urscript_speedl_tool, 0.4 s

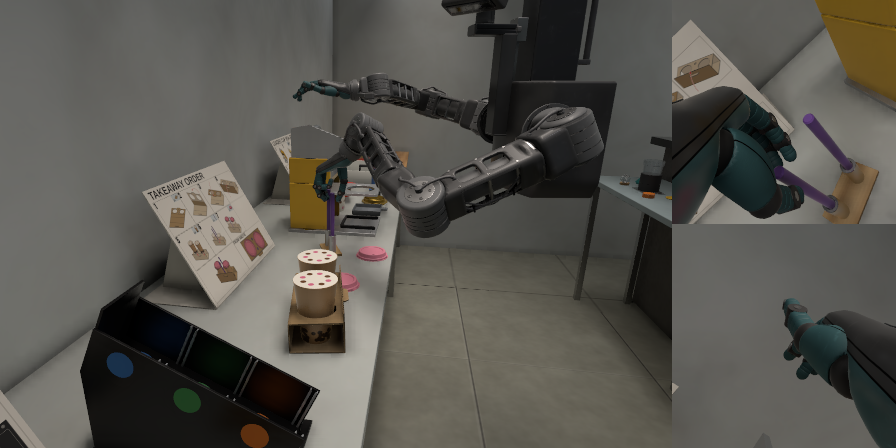R -83 71 1446, -71 71 3, -70 -71 3, 0, tips 54 105 72, 21 103 125, 0 88 123, -14 103 122. L -10 310 1262, 1 100 0, 92 -1 -39, 24, tips 15 -28 124, 23 -66 125, 6 -66 125, -10 -40 66. Camera 1246, 0 30 96, 100 0 0

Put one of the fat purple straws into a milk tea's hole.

speedl(in_tool([0.000, 0.000, 0.000, 0.00, 0.00, 0.00]), a=5) # right
rq_move(255) # right
set_thumb([0.000, 0.000, 0.000]) # right
set_index([0.000, 0.000, 0.000]) # right
set_middle([0.000, 0.000, 0.000]) # right
set_ring([0.000, 0.000, 0.000]) # right
speedl(in_tool([0.001, 0.000, 0.013, 0.00, 0.00, 0.00]), a=5) # left
rq_move(192) # left
set_thumb([0.000, 0.000, 0.000]) # left
set_index([0.000, 0.000, 0.000]) # left
set_middle([0.000, 0.000, 0.000]) # left
set_ring([0.000, -0.003, 0.000]) # left
